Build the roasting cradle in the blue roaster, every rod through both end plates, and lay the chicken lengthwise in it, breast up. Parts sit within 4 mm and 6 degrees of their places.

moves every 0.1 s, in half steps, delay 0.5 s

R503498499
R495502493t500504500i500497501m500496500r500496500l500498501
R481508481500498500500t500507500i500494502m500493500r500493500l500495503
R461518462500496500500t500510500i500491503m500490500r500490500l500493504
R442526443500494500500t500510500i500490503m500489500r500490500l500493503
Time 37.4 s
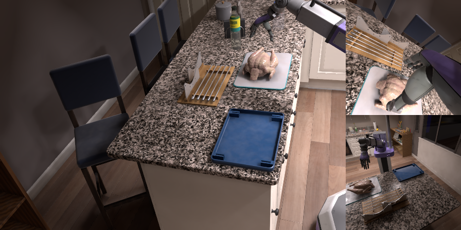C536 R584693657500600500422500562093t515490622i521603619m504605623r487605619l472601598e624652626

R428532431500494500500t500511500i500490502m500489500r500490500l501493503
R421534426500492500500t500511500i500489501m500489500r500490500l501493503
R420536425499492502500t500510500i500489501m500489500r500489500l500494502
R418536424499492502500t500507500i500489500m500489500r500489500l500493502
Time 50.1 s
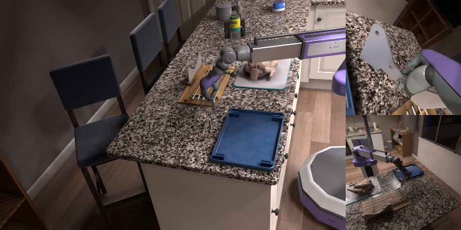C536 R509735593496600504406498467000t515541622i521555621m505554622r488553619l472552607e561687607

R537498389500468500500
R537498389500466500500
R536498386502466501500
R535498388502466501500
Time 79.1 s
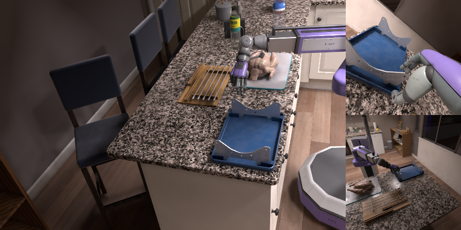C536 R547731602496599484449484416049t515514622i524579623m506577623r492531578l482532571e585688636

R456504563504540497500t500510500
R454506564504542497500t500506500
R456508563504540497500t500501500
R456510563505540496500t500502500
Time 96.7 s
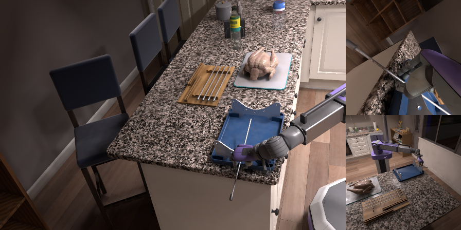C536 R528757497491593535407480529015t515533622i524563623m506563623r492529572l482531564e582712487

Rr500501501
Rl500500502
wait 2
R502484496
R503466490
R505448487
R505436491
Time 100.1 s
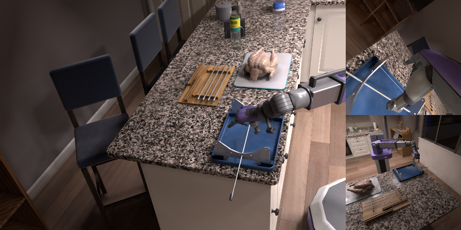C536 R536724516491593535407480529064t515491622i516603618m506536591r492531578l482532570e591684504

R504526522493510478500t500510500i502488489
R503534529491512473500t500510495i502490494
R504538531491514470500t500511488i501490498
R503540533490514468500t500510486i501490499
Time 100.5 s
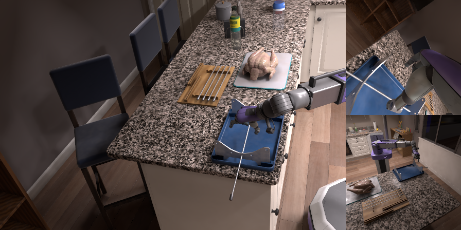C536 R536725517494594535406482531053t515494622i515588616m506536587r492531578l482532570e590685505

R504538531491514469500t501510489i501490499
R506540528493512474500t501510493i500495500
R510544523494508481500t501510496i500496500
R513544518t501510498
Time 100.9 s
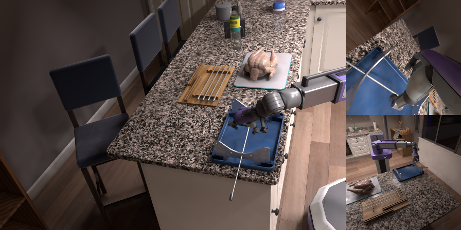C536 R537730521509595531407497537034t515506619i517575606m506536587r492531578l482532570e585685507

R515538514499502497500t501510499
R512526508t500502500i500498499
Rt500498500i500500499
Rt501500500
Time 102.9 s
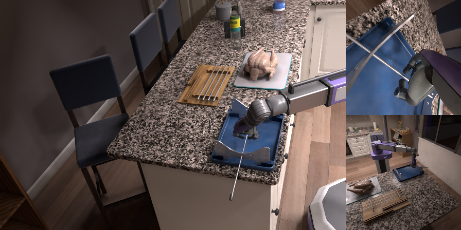C536 R542749529532592523413519545002t518533604i519563605m506536587r492531578l482532570e576697516

Rt500502500
Rt500503500i500498499
Rt500499499
Rt500502498i500497498m500499498r500500498l501499499
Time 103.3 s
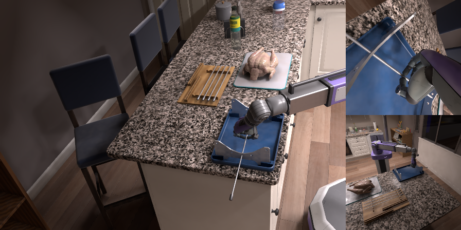C536 R542749529532592523413519545000t518538604i519556604m506536587r492531578l482533570e576697516

Rt500503497i501496497m500498496r500499496l501499496
Rm500498496r500499496l502499496
Ri501496498m500498496r500499496l502499496
Rm500498496r500499496l501499496
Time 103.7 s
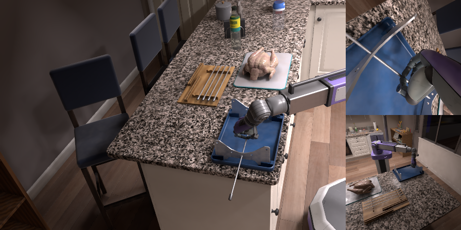C536 R542749529532592523413519545000t518539605i520553603m506536587r492531578l482533570e576697516

Rt500504497m500499496r500499496l501499496
Rm500499496r500499496l501500497
Rm500499496r500499496l501500498
hold
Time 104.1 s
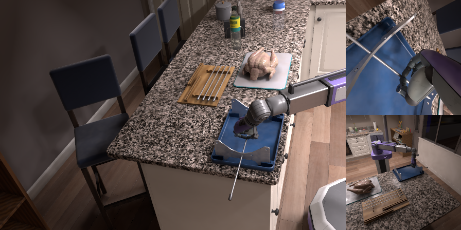C536 R542749529532592523413519545000t518538604i520553602m506534583r492530575l483531566e576697516

Rm500500497r500500496l500501498
hold
R501500503497498501500
R501502503492498503500m500500498r500500497
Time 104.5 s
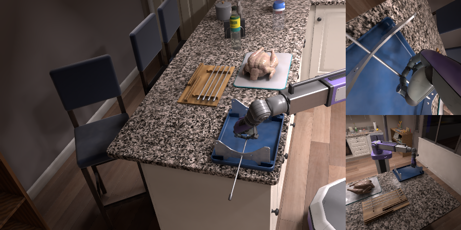C536 R542749529532592523413519545000t518538604i520552602m506533578r492529570l484530561e576697516

R500506504487498504500
R501508507484496505500
R502510510484496505500
R503510513483496507500
R509512527480498508500
R518512548479500510500
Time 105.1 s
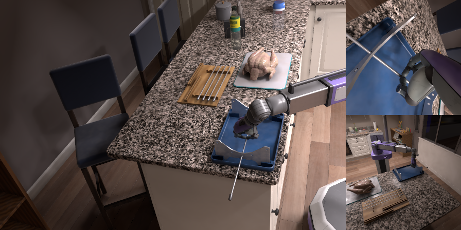C536 R542750529531593521413520544000t518538604i520552602m506532574r492529567l483531558e577697517

R525514565479500510500
R530512572480500508500
R531512575483500507500
R531510575488500505500
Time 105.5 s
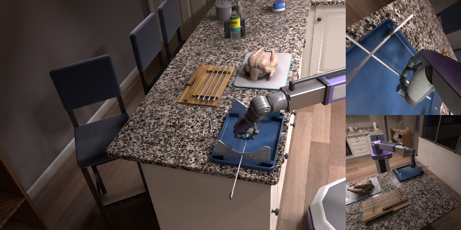C536 R542752530528595512411521540000t518538604i520552602m507532573r492529566l483531558e579698523

R527508566494500503500
R523504552
R514500534
R508498515500500500500
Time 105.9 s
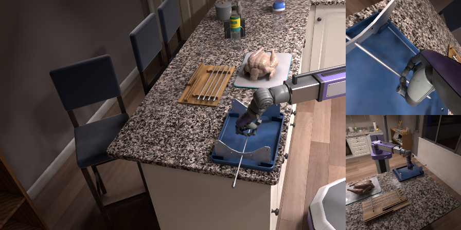C536 R546755542522597497410522537000t518538604i520552602m507532573r492529566l483531558e588700542

hold
hold
hold
R503496504
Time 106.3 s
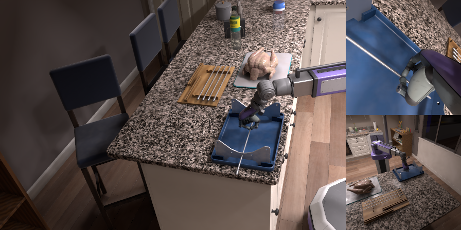C536 R550757553520598492409521536000t518538604i520552602m507532573r492529566l483531558e592701551

R503496508
R509496518
R513498527
R514498530
R510498528
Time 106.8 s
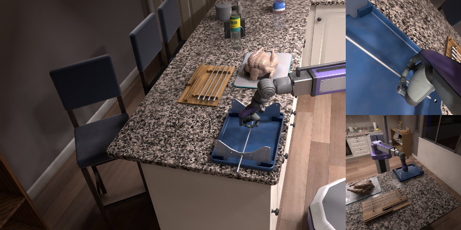C536 R551757554520598492409521536000t518538604i520552602m507532573r492529566l483531558e593701553

R509498518
hold
hold
hold
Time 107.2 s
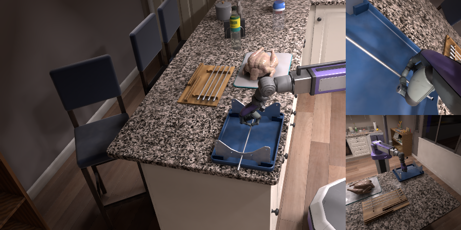C536 R553756559520598492409521536000t518538604i520552602m507532573r492529566l483531558e595701556

R504498509503500499500
R507498517508500497500
R510498523511500497500
R511498526512500495500
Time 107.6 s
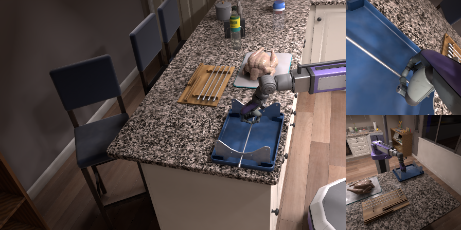C536 R554757561520598492409521536000t518538604i520552602m507532573r492529566l483531558e595701558

R511498526512500495500
R510498523511500497500
R508498515
Rt500504498i500498499
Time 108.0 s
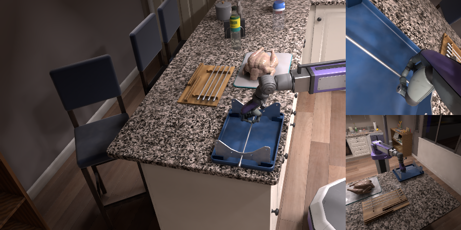C536 R554757563521598496409521536000t518538604i520552602m507532573r492529566l483531558e596701558

Rt500501499i500499499r500500499
Rt500499500i500501500r500500501l499500500
R503496499r499500500l500500499
Rt500497500i500504501m500501504r500500503l500500502
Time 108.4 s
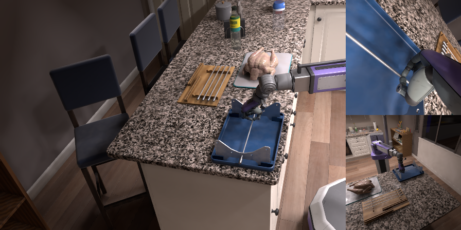C536 R556756568524597502410521538000t518538604i520552603m507532573r492529566l483531558e596701559

Rt500494500i499508502m500502508l500500508
Rt500493500i498509502m500503509r500500503l500500506
Rt500496500m500503508r499500503l500500506
Rt500499500m500502506r499501503l500500505
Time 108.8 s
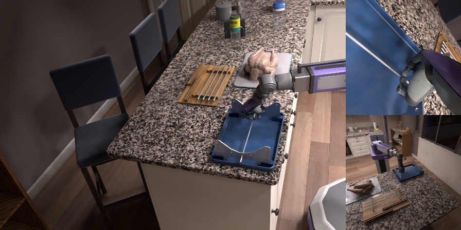C536 R556756568524597503410521538000t518538604i520553602m507532573r492529566l482531558e596701559

Rt500501500m500501503r500501503
Rm500500502r500501503l501501504
Rt500501500m500500501r500501503
Rr500501503
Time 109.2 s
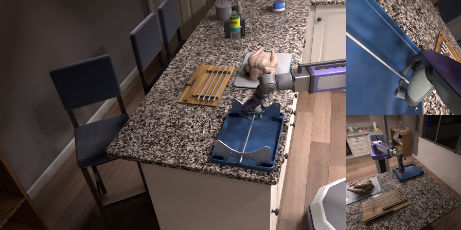C536 R556756568524597503410521538003t518531604i519562605m507535583r492529571l482531564e596701559

Rl500501502
hold
hold
R497486501
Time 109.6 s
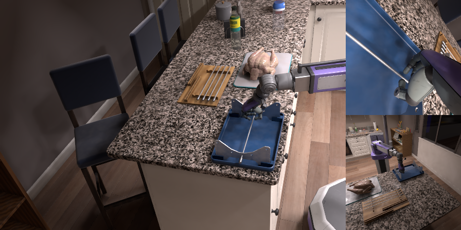C536 R556756568524597503410521538002t518532604i518563605m507536586r492531576l482531569e596701559

R495472502
R493458501
R496448500
R499434497
R503422495
R505414494
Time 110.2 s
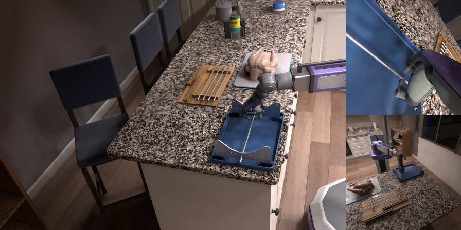C536 R556755568524597503410521538002t518532604i518563605m507536586r492531578l482532570e596700559

R506416497
R505432498
R505452498
R503474499
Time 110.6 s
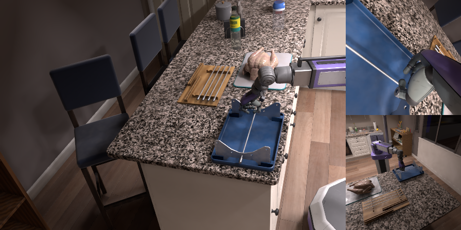C536 R555744568524597503410521538002t518532604i518563605m507536586r492531578l482532570e595693559

hold
hold
hold
hold
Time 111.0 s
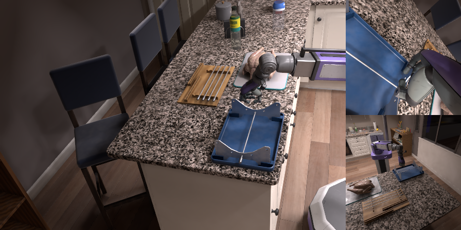C536 R555730567523597503410521538002t518532604i518563605m507536586r492531578l482532570e595680558

Rt500497504i499505505m499502504
Rt500488511i499517513m498513519
Rt499472517i501530515m498539534
Rt499466513i503532508m499558530
Rt500473506i505522501m500549517
Rt500484501i505511498m502532503
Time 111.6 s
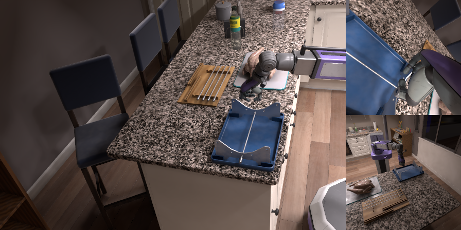C536 R555728566524597503410521538002t518532604i518563605m507536586r492531578l482532570e595678558

Rt498493500m502514499
hold
R501498503t498502499i501499500m501501499
R494498517t499506500i500495502m500496500
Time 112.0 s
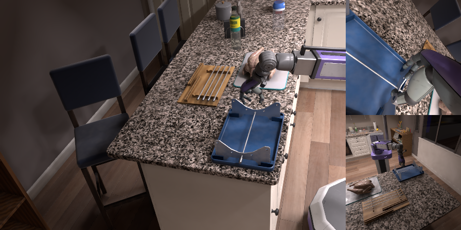C536 R555728566524597503410521538075t517500622i519597621m504583623r492531578l482532570e595678558

R486500536499500502500t500509500i500492502m500492500
R471500564500500504500t500510500i500491503m500490500
R460500585499500506500t500510500i500492502m500489500
R453500600501500507500t500510500i500493502m500489500
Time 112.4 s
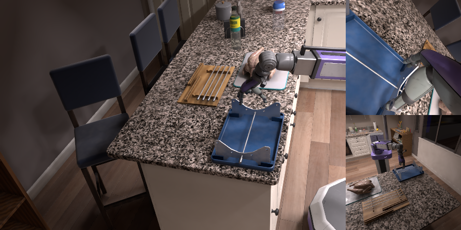C536 R555728566524597503410521538093t515490622i523604619m506604623r492531578l482532570e595678558

R450502605500500509500t500510500i500492501m500489500
R451502608500500509500t500508500i500491501m500489500
R451504608500500509500t500506500i500490500m500489500
R452506606500500509500t500505500i500490500m500489500
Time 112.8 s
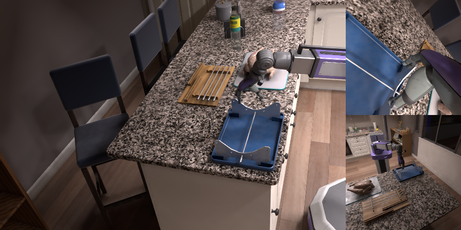C536 R551728575522597503410520538079t515501622i524594622m506595623r492531578l482532570e591678566

R449508607500500509500t500505500i500492500m500489500
R449510607500500509500t500506500i500492500m500489500
R452514606500500509500t500507500i500491500m500494500
R452516606500500509500t500507500i500492500m500494500
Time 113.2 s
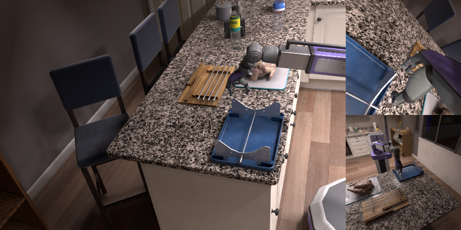C536 R541728595518598502409516538055t515512622i524584623m506581623r492531578l482532570e582679584

R453518604500500509500t500508500i500492500
R451522603501500507500t500509500i500494500
R451524603500500509500t499505500
R451524603500500509500t499506500
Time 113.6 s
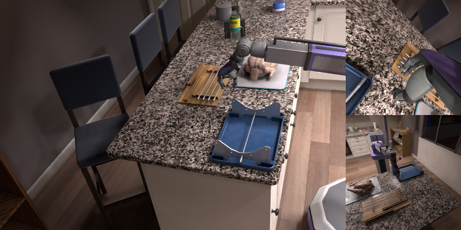C536 R530731615513599501408511537036t515519622i524572623m506567623r492531578l482532570e574681602

R453526604500502509500t500504499i500497500m500498499
R454526598500502509500i500499500m500500499
R459524593502500510500t500501500
R469518574i500501500m500501500
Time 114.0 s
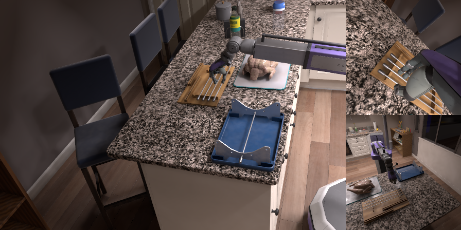C536 R522734633509600500407508537021t516527622i524564623m506563623r492531578l482532570e568684615

R478512552502500505500
R488504528
hold
hold
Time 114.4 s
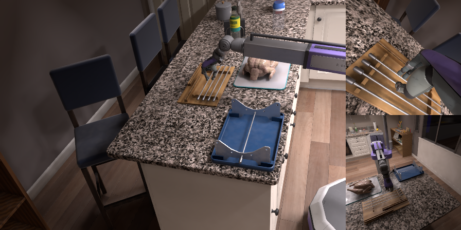C536 R511740653504600500407503538013t515533622i524561623m506561623r492531578l482532570e559690634

hold
hold
hold
R504496497
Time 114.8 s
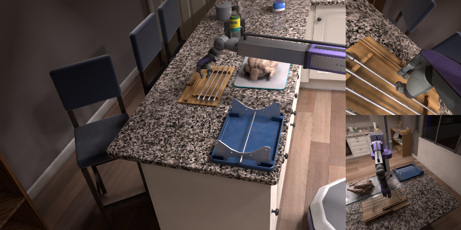C536 R506743664500600500407500537014t515533622i524562623m506562622r492531578l482532570e555693644

hold
hold
hold
R503516499
R504536500
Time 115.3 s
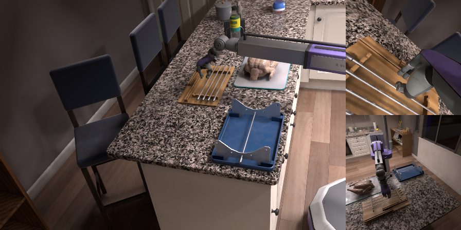C536 R506743664500600500407500538014t515533622i524562623m506562622r492531578l482532570e555693644

R504554500
R504556502
R502548501
R502540501
R502522501
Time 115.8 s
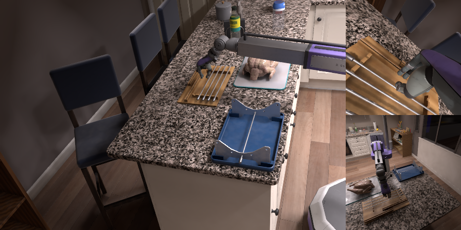C536 R506743664500600500407500538014t515533622i524562623m506562623r492531578l482532570e555694643

hold
R503498499
Rt500503500i500498500m500499501
Rt500506500i500495499m500496501
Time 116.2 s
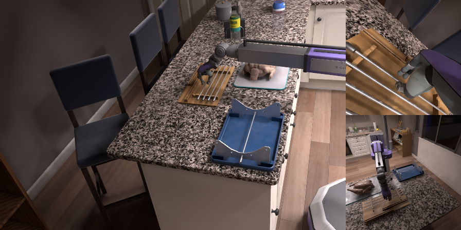C536 R506755664500600500407500538014t515533622i524562623m506562623r492531578l482532570e555705644

Ri500495499m500495500
Rt500505500i500495499m500494500
Rt500505500i500495499m500494500
Rt500500499i500501500m500494499
